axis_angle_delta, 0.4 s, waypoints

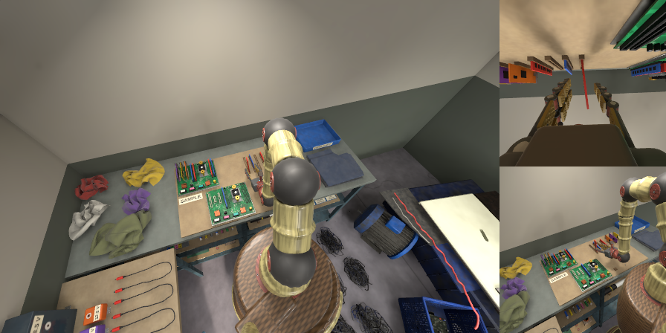R 544 -282 96, 89 -30 -35, 32 95 0, 51. Base. Camera 34 142 1045, 46 -37 -81, -63 -78 0

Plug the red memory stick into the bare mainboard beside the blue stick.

position: 2.6 -1.1 -1.1; rotation: -0.15 -0.22 0.97 1.6
